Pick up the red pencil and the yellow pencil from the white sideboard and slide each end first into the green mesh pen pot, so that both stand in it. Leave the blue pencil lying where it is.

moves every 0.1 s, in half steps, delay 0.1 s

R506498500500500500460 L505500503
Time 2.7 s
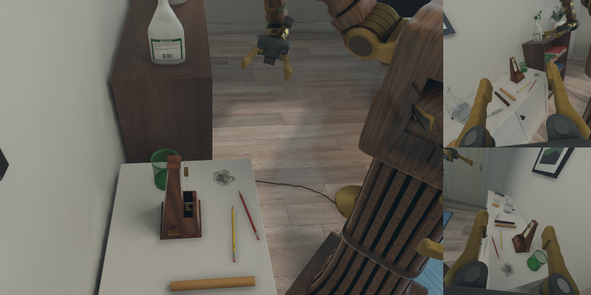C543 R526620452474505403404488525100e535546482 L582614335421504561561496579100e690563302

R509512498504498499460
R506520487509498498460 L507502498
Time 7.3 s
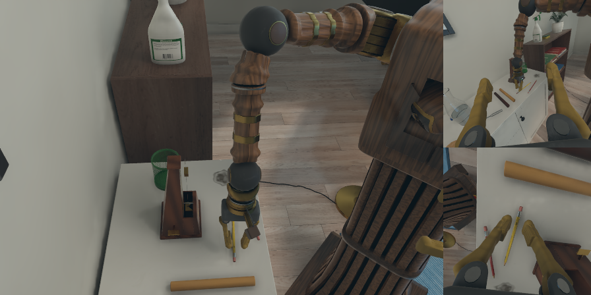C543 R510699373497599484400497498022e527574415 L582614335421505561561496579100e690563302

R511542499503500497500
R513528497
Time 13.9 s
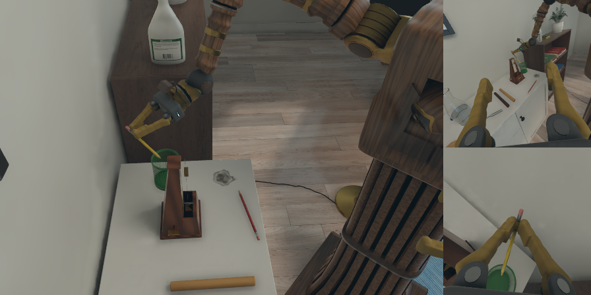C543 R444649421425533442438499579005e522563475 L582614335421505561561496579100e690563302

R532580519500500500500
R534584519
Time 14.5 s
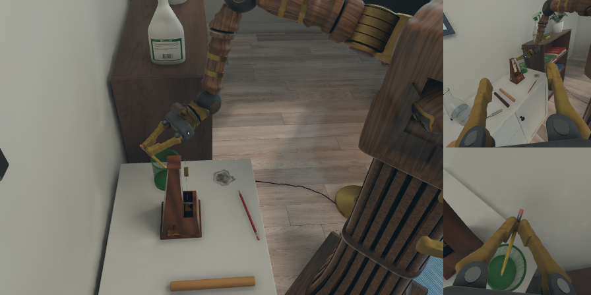C543 R449669425425533442439499579005e518578477 L582614335421505561561496579100e690563302

R514522508
hold
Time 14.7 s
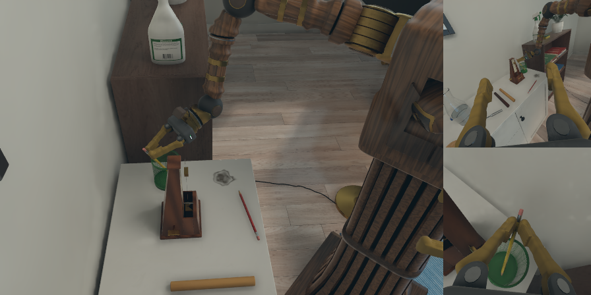C543 R450672426425533442438499579005e518581477 L582614335421505561561496579100e689563302

hold
hold
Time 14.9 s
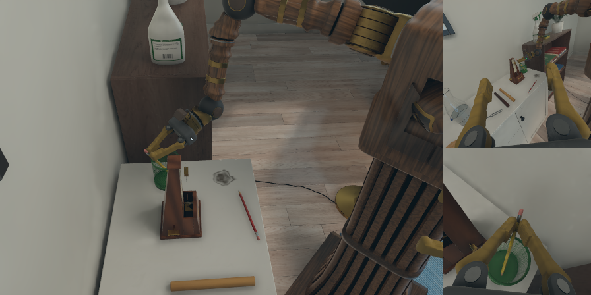C543 R451674426425533442438499579005e518583477 L582614335421505561561496579100e689563302

hold
R506494502502500501528
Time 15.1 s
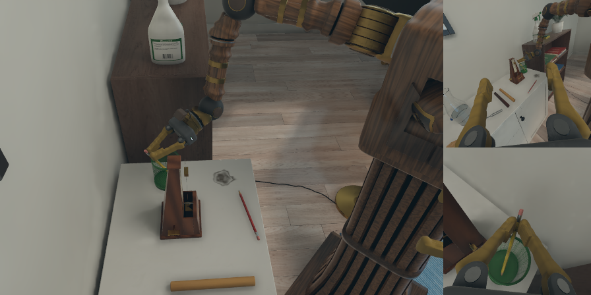C543 R451674426425533442438499579005e518583477 L582614335421505561561496579100e689563302

hold
hold
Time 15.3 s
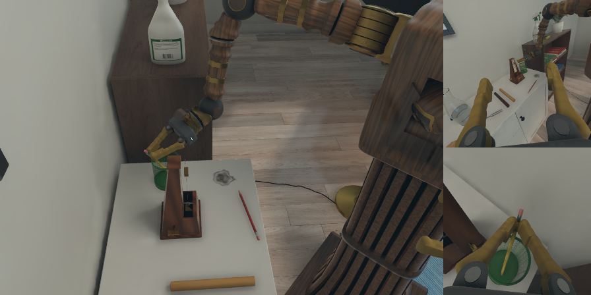C543 R451674426425533442438499579008e518583477 L582614335421505561561496579100e689563302

hold
hold
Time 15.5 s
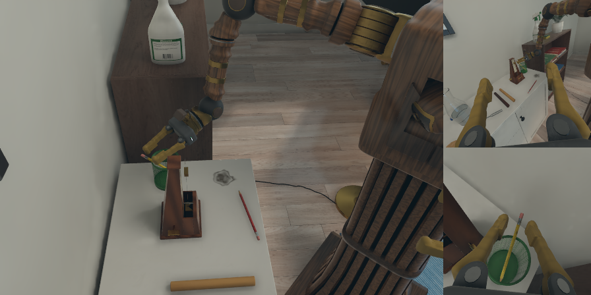C543 R451674426425533442438499579034e518583477 L582614335421505561561496579100e689563302

hold
R510492503501498502516
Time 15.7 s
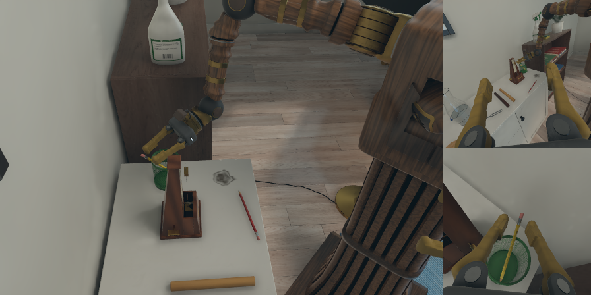C543 R451674426425533442438499579034e518583477 L582614335421505561561496579100e689563302

R515486504506494502500
R530482504512488501500
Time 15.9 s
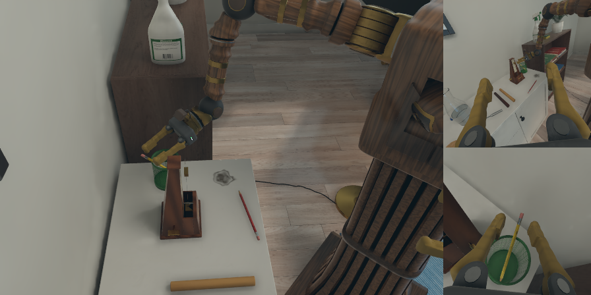C543 R451674426425533442438498579050e518583477 L582614335421505561561496579100e689563302

R549478501520480501500
R570480494529474501500
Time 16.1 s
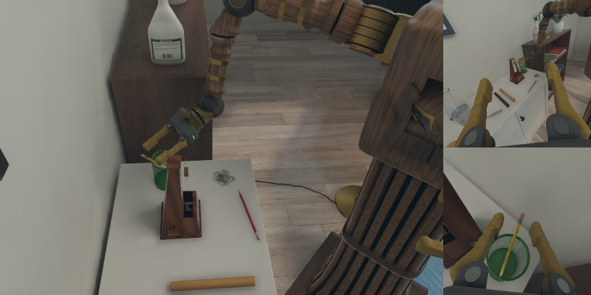C543 R453673427427535441436496576050e518581477 L582614335421504561561496579100e689563302

R588486486535470501500
R601496477537468500500
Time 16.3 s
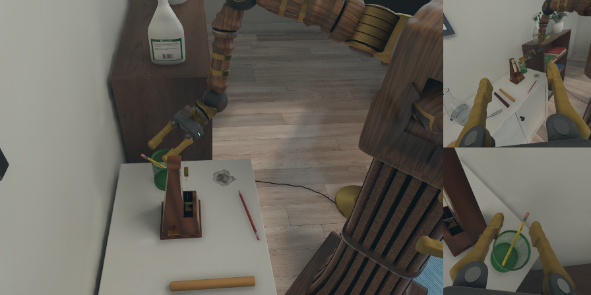C543 R458671427431540439431489571050e518577476 L582614335421504561561496579100e689563302

R609506471538468498500
R611514463538466498500
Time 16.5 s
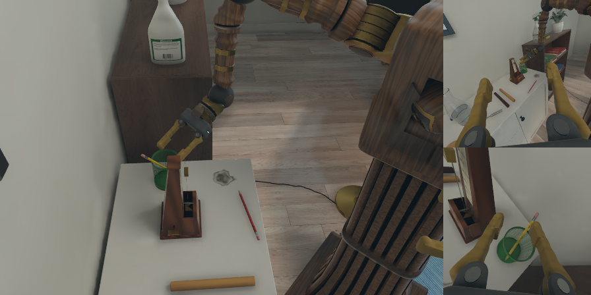C543 R465671425437546438425482563050e519571473 L582614335421504561561496579100e689563302

R613520457538466496500
R612526451539466494500
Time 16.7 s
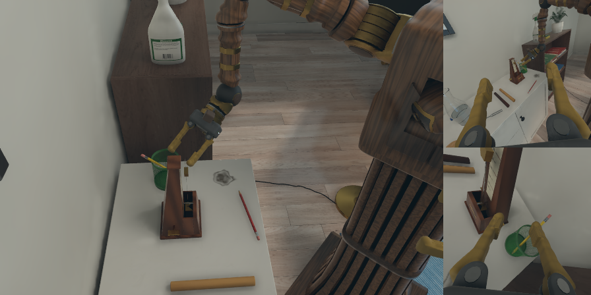C543 R474672422442553438419476554050e519567467 L582614335421504561561496579100e689563302

R611530449539466494500
R608534446537466493500
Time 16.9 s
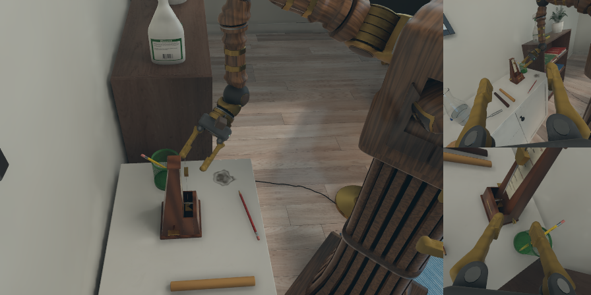C543 R482674419449561439415472544050e519564460 L582614335421505561561496579100e689563302

R606536445537466491500
R602538444537466491500
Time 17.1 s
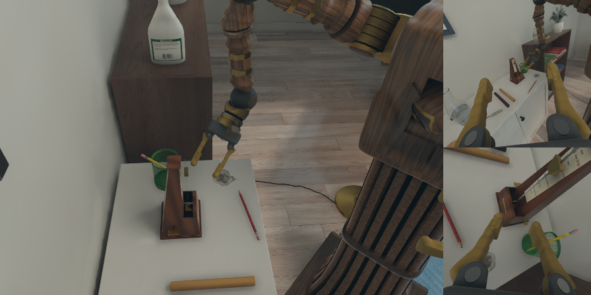C543 R490677415455568442411469532050e520562452 L582614335421505561561496579100e689563302

R598538443538468489500
R596538441536466489500
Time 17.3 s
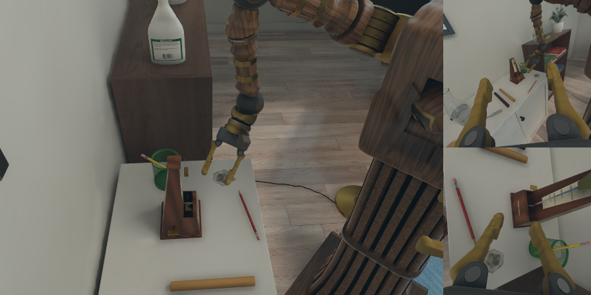C543 R498679410462575446407468520050e521561442 L582614335421505561561496579100e689563302

R593540440536466489500
R591540439537466487500
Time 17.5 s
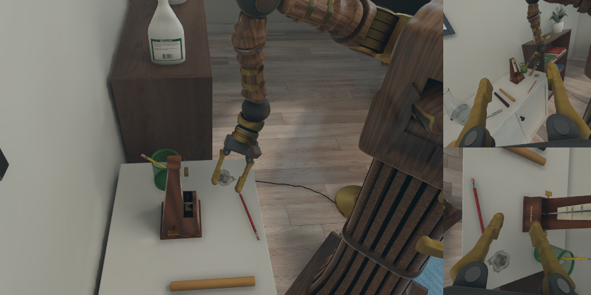C543 R505683406469582451405469509050e524561431 L582614335421505561561496579100e689563302

R589538439537466487500
R582534441534468488500e533518432
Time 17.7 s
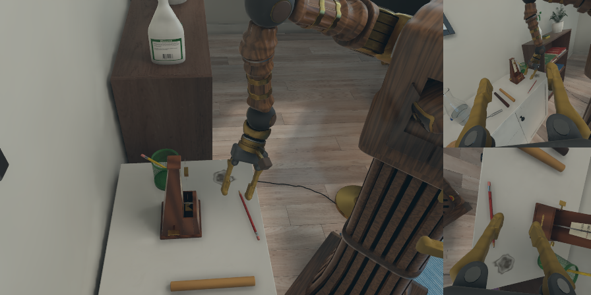C543 R511686401476587458404472497050e529561420 L582614335421505561561496579100e689563302

R575530445530470489500e526520449
R562524454523476490500e515522467
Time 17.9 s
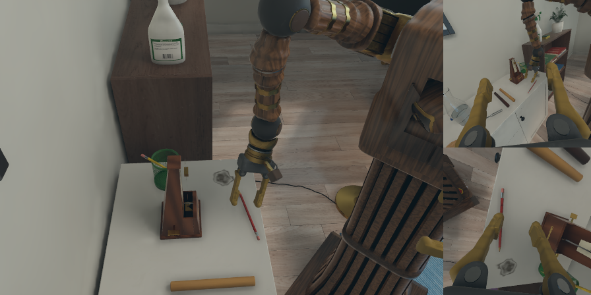C543 R517688397482592465404476485050e534561411 L582614335421505561561496579100e689563302

R548518467517482492500e505520483
R535512478510490494500
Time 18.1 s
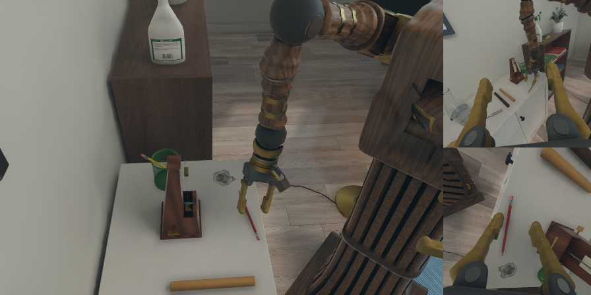C543 R522690393487594470405479477050e539562405 L582614335421505561561496579100e690563302

R524508488505494497500
hold
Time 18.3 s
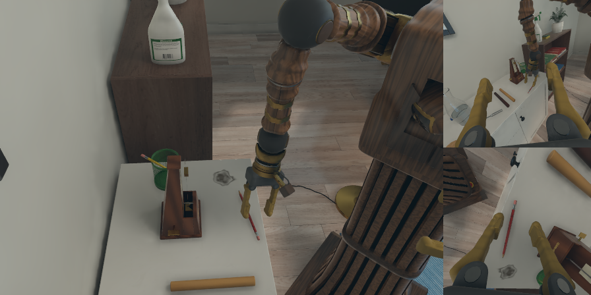C543 R523691392489595472405481474050e542562401 L582614335421504561561496579100e690563302

R511502497
hold
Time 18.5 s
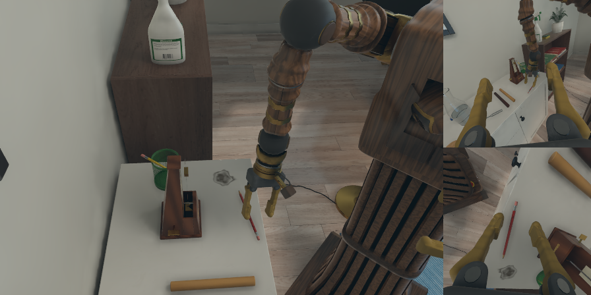C543 R524691391489596473405482473050e543562400 L582614335421505561561496579100e690563302

hold
hold
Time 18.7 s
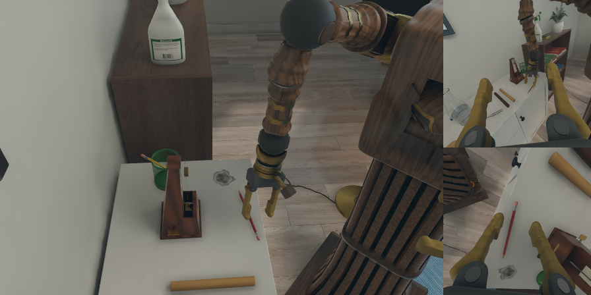C543 R524691391489596473405482473050e543562400 L582614335421505561561496579100e690563302

hold
R513504497
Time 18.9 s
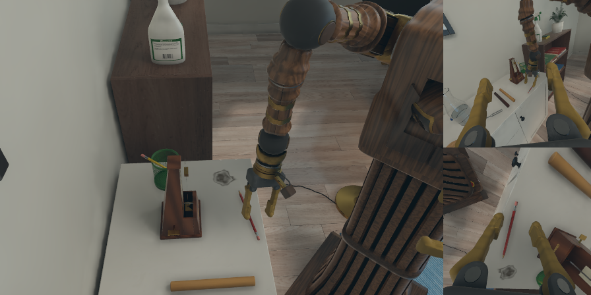C543 R524691391489596473405482473050e543562400 L582614335421505561561496579100e690563302

hold
hold
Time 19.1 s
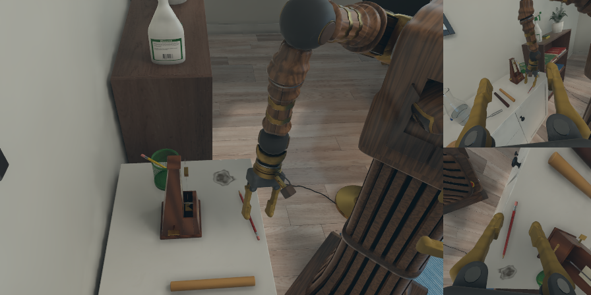C543 R524691391489596473405481473050e543562400 L582614335421505561561496579100e690563302

hold
hold
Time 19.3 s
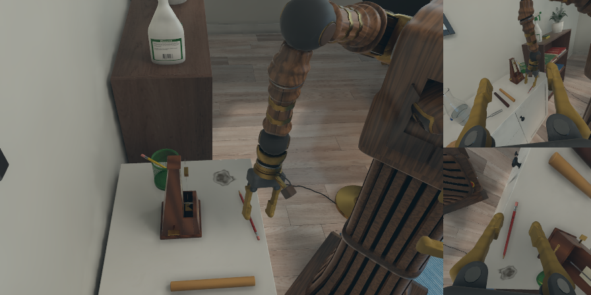C543 R524691391489596473405482473050e543562400 L582614335421505561561496579100e690563302

R511506497503500495472
R512512495506500491500
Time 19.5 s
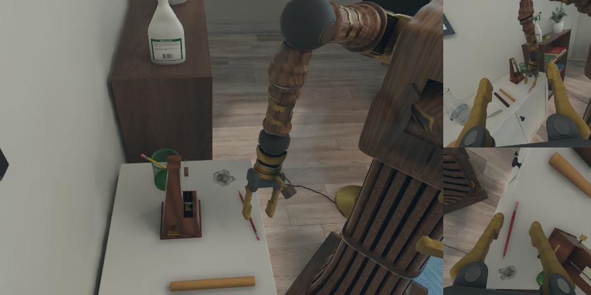C543 R524692391489596473405482473050e543563400 L582614335421505561561496579100e690563302

R513524491512498485500
R513538489518498480500
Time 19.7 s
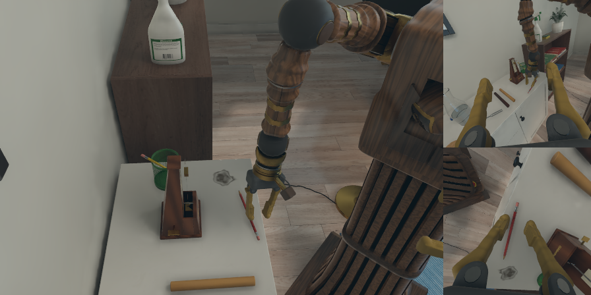C543 R524692391491596475405484473022e542563401 L582614335421504561561496579100e690563302

R512554487520498478500
R508566486518500480500
